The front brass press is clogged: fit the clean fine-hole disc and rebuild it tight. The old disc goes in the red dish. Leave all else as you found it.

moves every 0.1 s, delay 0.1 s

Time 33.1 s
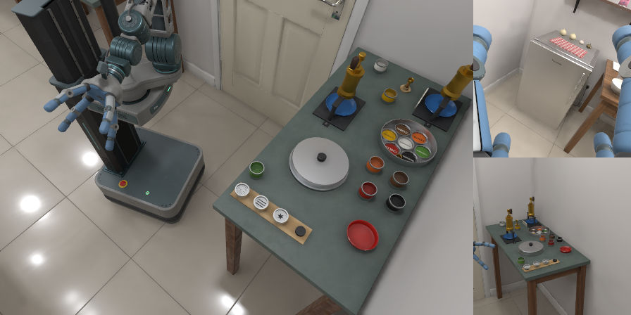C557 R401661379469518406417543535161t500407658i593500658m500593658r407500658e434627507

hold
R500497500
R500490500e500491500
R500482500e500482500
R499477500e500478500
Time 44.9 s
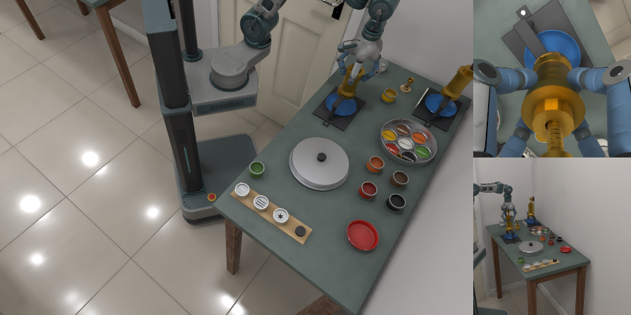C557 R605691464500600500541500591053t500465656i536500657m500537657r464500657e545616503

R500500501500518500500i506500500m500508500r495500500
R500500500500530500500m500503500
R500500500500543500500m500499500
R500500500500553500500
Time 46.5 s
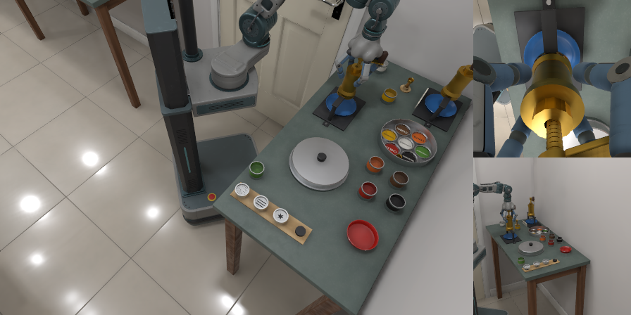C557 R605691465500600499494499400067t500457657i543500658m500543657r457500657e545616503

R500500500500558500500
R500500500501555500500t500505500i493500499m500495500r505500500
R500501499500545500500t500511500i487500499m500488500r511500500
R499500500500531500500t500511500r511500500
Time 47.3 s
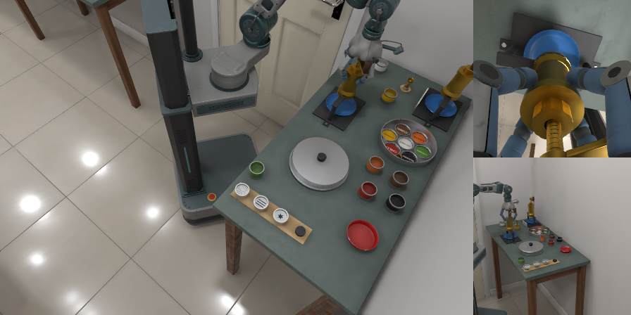C557 R605691465500600500406499465052t500465658i535500658m500535658r465500658e545616503

R499500500500499500500t500542473i442500451m500442453r557500453
R499499500500492499500i443500452
R499499500501482500500e499502500
R499499500501464500500t500540475
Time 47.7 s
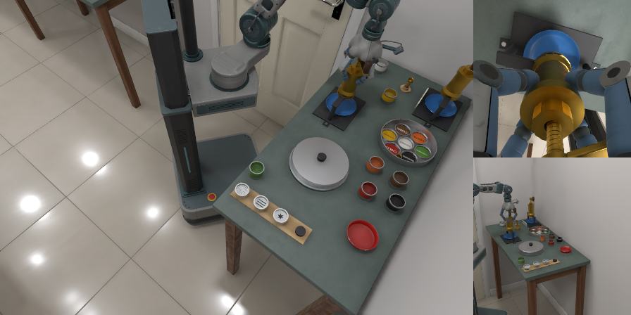C557 R605692465500600499408500460046t500468656i532500657m500533657r467500656e545616503

R499499500500449500500
R499499500500442500500
R499499499501441500500
R499499499501442500500
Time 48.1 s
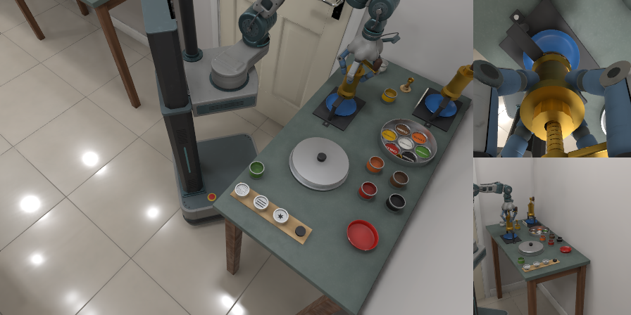C557 R605692465500600499453499412046t500468656i532500657m500533657r467500656e545616504

R499499499501442500500e500503499
R499499499500441500500
R499499500500441500500
R500499499500442501500
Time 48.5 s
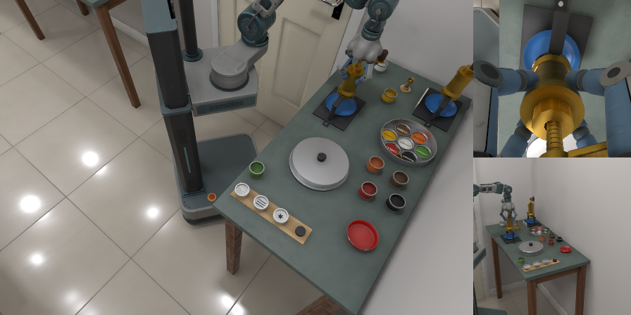C557 R605691465501600499538499408046t500468656i532500657m500533657r467500656e544617504

R500499499500442501500
R500499499500442501500
R500499499500442501500
R500499499500442501500
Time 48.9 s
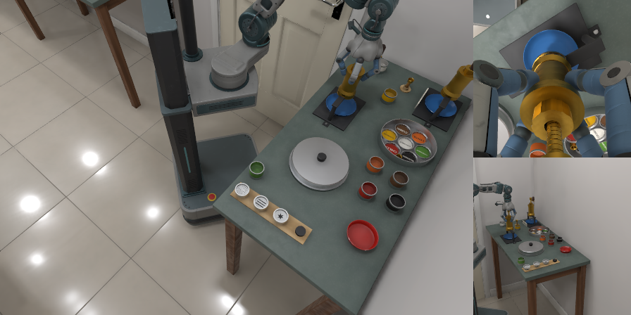C557 R605691465501600500595499470046t500468656i532500657m500533657r467500656e545616503

R500499500500441500500
R500499500500441500500
R500499500499442500500e501503501
R500499500499442500500
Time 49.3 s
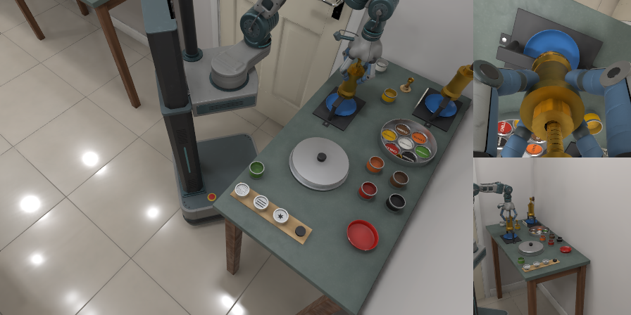C557 R605691465501600501584499554046t500468656i532500657m500533657r467500656e545615503

R500499500499442500500t500531483i453500468m500453468r546500469
R500499500499441500500t500511496i482500493m500482493r518500493
R500499500499443500500t500499500i501500500m500501500r499500500
R500499500499455500500t500497500i503500500m500503500r497500500
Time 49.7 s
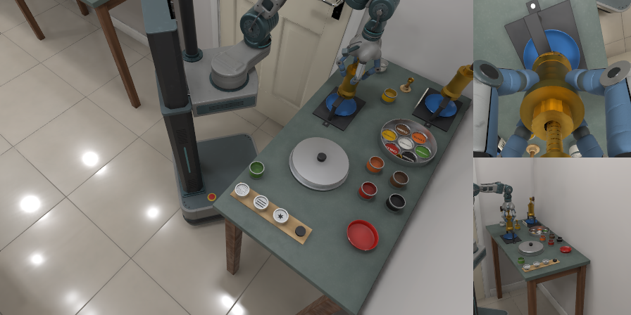C557 R605691465500600501512499599047t500467656i533500657m500533657r467500657e545616503

R500499500500469500500t500496500i505500500m500505500r496500500
R500499500500483500500t500491500i509500500m500509500r492500500
Rt500491501i509500500m500509500r492500500
Rt500495501i506500500m500509500r495500500
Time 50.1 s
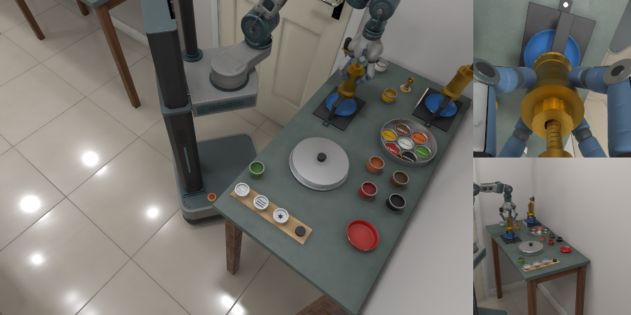C557 R605691465500600500463500593058t500462656i538500657m500538657r462500657e545615503

Ri502500500
Rm500500501
R500501500500504500500m500498500
R500500500500508500500m500497500
